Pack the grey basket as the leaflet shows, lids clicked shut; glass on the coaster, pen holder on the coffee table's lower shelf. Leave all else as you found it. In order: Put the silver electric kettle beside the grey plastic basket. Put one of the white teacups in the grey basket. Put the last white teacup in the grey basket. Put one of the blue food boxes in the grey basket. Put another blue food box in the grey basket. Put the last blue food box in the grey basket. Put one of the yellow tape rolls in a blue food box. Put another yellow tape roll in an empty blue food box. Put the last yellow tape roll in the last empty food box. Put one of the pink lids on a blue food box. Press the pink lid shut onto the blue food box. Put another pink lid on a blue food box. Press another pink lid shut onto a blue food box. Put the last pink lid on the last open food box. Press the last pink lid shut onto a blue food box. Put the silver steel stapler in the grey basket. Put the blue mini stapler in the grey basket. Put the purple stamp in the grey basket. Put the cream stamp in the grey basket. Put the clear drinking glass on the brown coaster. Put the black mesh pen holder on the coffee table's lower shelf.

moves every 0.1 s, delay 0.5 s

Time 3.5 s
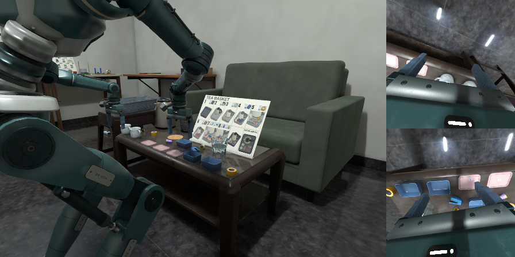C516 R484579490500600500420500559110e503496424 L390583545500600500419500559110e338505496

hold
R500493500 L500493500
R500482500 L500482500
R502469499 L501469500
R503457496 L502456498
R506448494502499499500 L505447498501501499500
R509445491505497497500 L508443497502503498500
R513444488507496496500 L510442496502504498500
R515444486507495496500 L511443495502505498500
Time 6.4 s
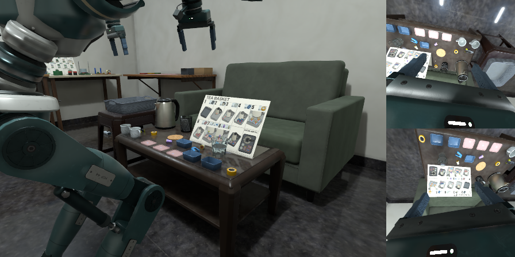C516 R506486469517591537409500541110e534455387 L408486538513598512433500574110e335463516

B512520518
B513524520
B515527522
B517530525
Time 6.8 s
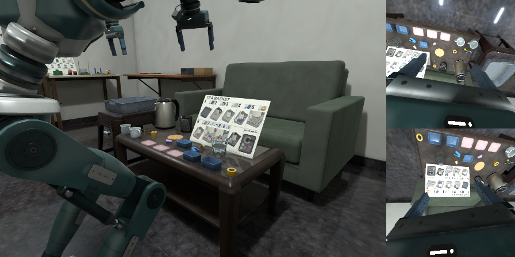C516 R503486474516591537408500540110e534455391 L405486541513598512432500573110e333463517

B518532528
B519534529
B520536530
B520537531
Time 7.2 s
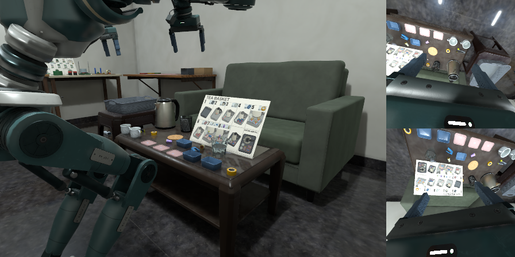C516 R495486489514591538406500534110e530455406 L393486551512598513428500569110e323463522

B520538532
B521538532
B521538532
B520537531
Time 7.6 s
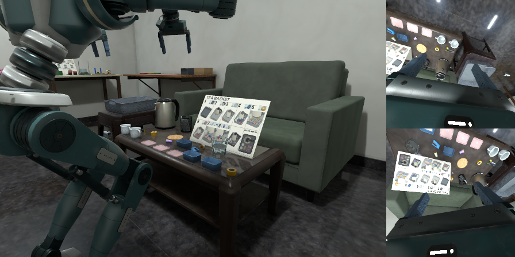C516 R479486512511591539404500526110e522455432 L373486564511598514422500563110e306463530

B520535530
B519533529
B518532528
B516530525
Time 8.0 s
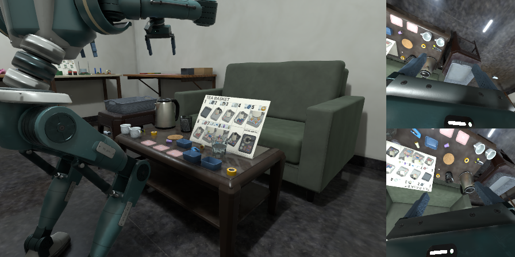C516 R459486536507591540401500517110e510455460 L348486578509598515416500555110e285463537

B515527522
B513523520
B511520517
B509516514
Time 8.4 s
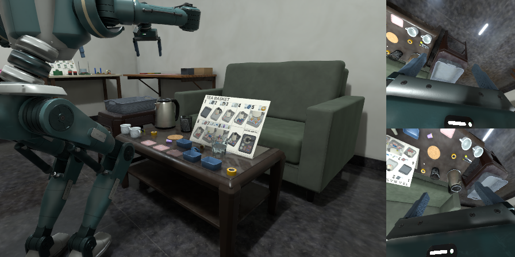C516 R439486557503591540400500507110e496455486 L324486588508598515412500547110e265463541

B507512511
B505508507
B503504503
B503503503
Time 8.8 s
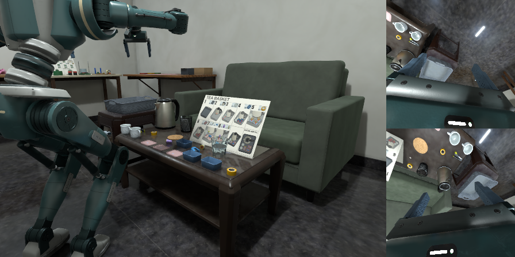C516 R423486570500591540400500501110e484455505 L306486594507598516409500541110e249463543

B508506508
B516511516
B525518525
B533523532
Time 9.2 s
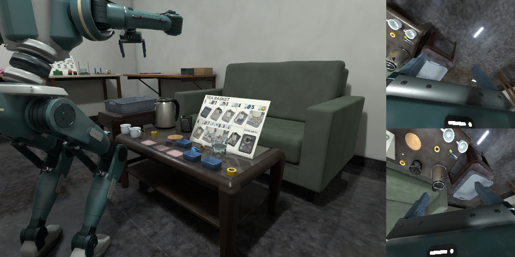C516 R416486576499591540400500498110e477455514 L298486596507598516408500538110e242463544

B539528538
B543532542
B546535546
B549536549
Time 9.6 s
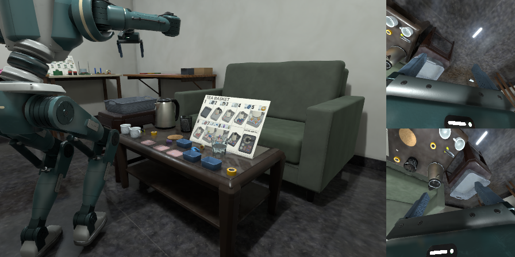C516 R410486583498591541400500494110e474455521 L291486600506598517406500535110e238463545

B550537550
B549537550
B548536548
B545534546
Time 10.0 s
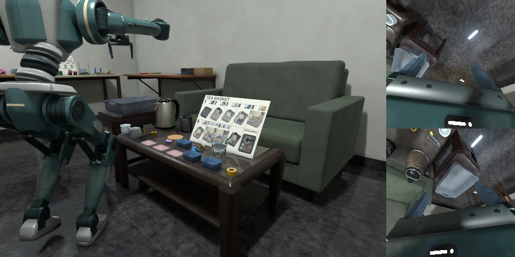C516 R385486609493591540402500482110e458455553 L266486611504598517403500523110e221463550

B541531542
B536526536
B530521529
B522516522
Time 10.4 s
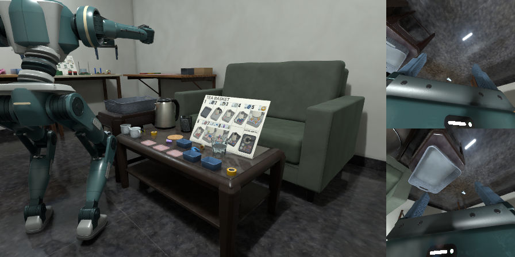C516 R351486637487591538406500467110e432455592 L233486620501598517400500508110e198463553

B514511514
B507505507
hold
hold
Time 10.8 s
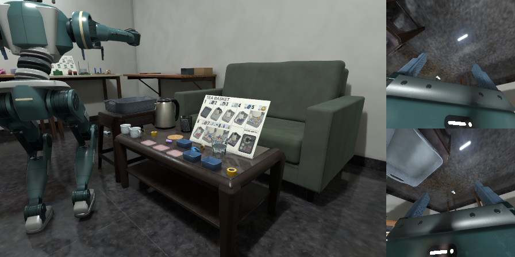C516 R320486655482592536410500456110e404455622 L205486624499598517400500496110e177463553

hold
hold
hold
R500503500 L500503500
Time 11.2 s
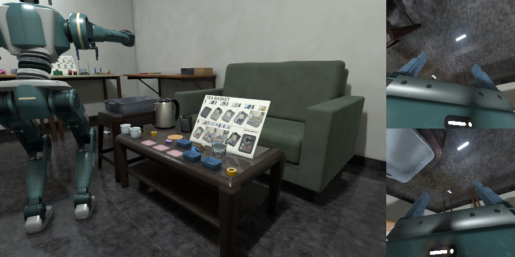C516 R310486659481591536412500453110e393455632 L196486624499598517400500492110e170463552

R500508500e500508500 L500509500e500509500
R500515500e500516500 L500515500e500517500
R500521500e500520500 L500521500e500520500
R500526500e501523500 L500525500e500521498
R500521500e500520500 L500520500e500519499
